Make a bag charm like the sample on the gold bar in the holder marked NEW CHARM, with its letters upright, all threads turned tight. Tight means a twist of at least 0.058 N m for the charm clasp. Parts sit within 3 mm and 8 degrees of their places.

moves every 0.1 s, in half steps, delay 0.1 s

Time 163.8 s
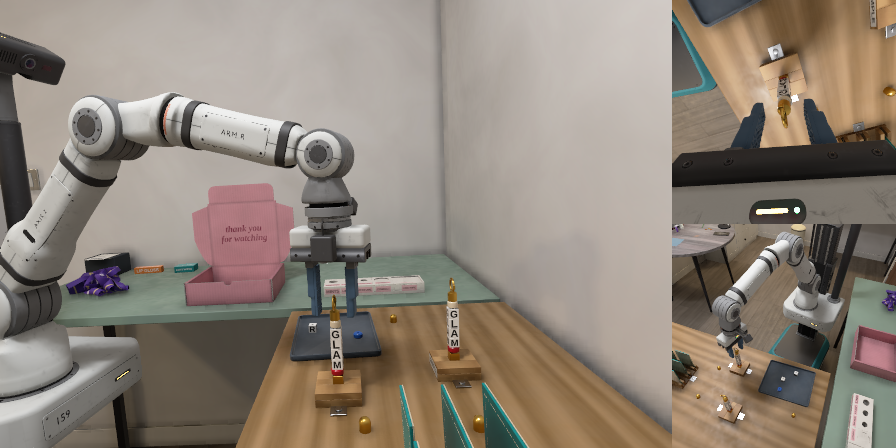C506 R497552392500600500596500473052e408479416

R495428501
R475426507
R449438512
R429454519
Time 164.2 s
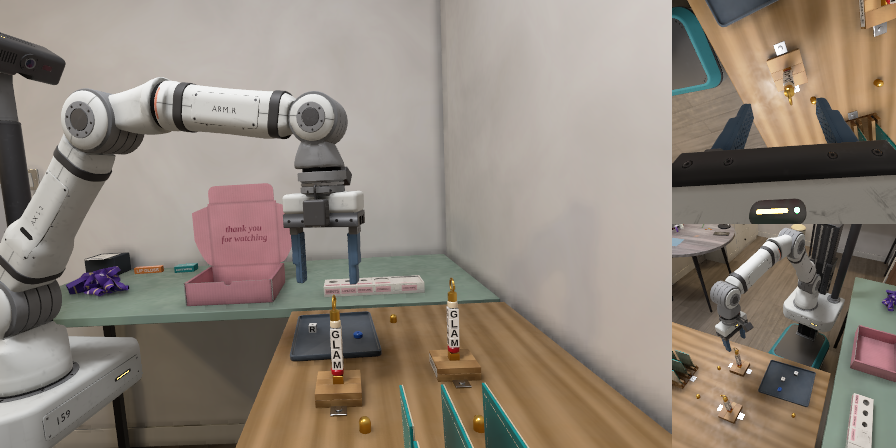C506 R492539393500600500596500473070e402474417

R421468521
R430480518
R446486513
R468490507
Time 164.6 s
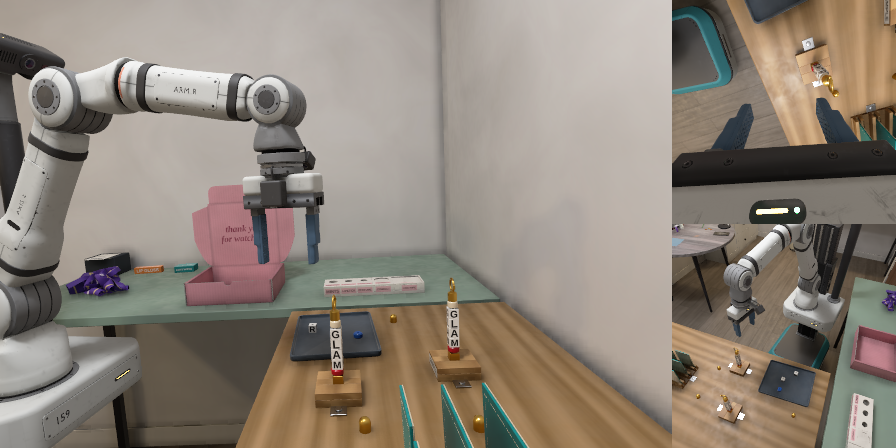C506 R478534397500600500596500473070e389465421

R486496504
hold
hold
hold
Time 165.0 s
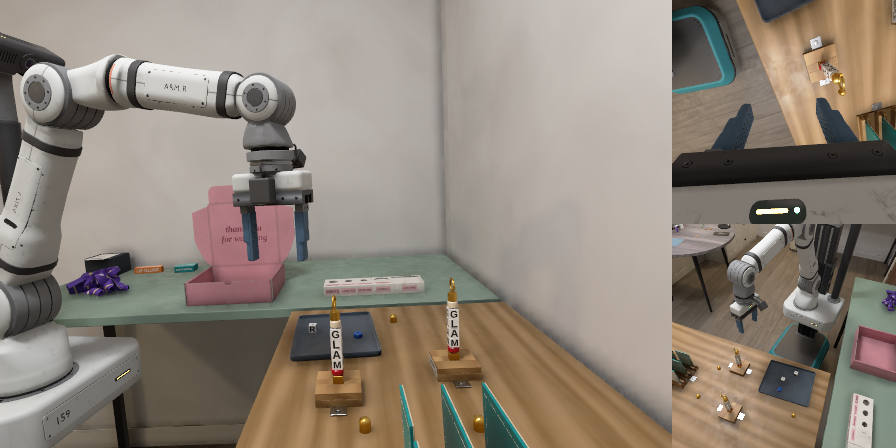C506 R476533397500600500596500473070e387464421

hold
hold
hold
hold
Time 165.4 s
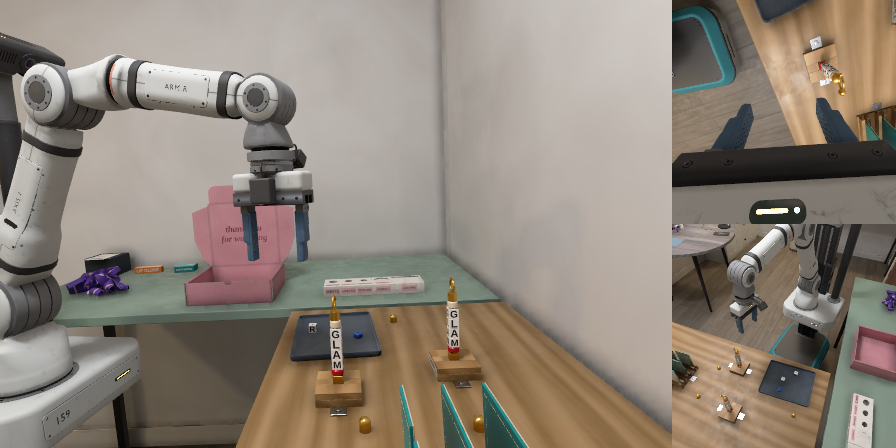C506 R476533397500600500596500473070e387464421

hold
hold
hold
hold
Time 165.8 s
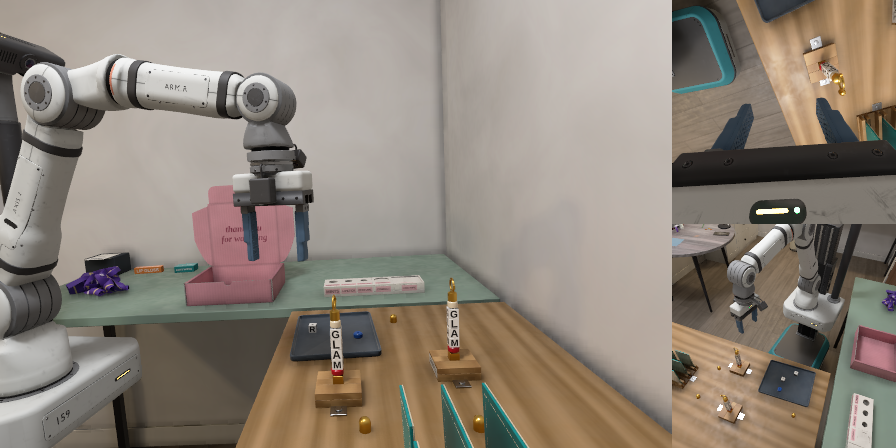C506 R476533397500600500596500473070e387464421

done
